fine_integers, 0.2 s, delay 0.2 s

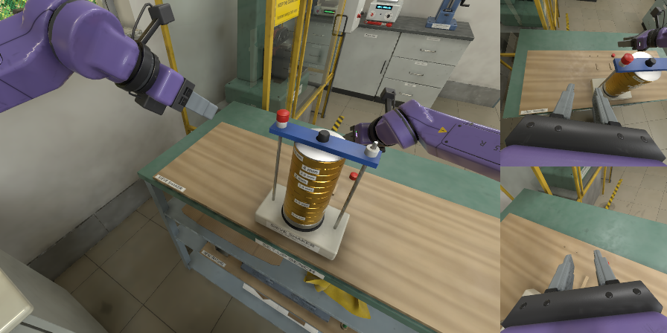R 693 -190 1042, 69 15 -71, 22 -98 0, 39. L 508 174 1214, 58 -41 -71, -58 -82 0, 36. Base. Camera 131 14 1434, 71 12 -69, 17 -99 0
69326,-18958,104183,-28125,-3095,-11602,3881,50793,17371,121379,25811,-8185,10679,3556,0,0,0

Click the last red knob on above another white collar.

72312,-23440,93626,-27935,-3534,-11630,3881,50794,17377,121369,25812,-8186,10677,3556,-2,0,2
